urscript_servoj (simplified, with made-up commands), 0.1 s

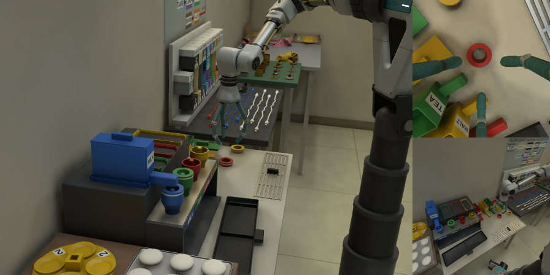R joints 66 84 -105 122 65 -60 -48, 360 -441 106, -1 1 -100, -5 100 1, 65, tips 0 -39 200, 33 19 199, -33 20 200. Torso joints 461. Base. Camera 765 1079 742, -20 -91 -37, -98 20 3
servoj([1.1563, 1.4634, -1.8336, 2.1224, 1.1374, -1.0402, -0.8311])
rq_move(161)
set_thumb([0.000, -0.039, 0.200])
set_index([0.033, 0.019, 0.199])
set_middle([-0.033, 0.020, 0.200])
set_torso([0.461])
set_base([0.000, 0.000, 0.0000])

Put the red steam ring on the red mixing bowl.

servoj([1.1143, 1.4030, -1.9191, 2.0284, 1.0636, -0.9143, -0.7924])
set_thumb([0.000, -0.038, 0.199])
set_index([0.033, 0.020, 0.199])
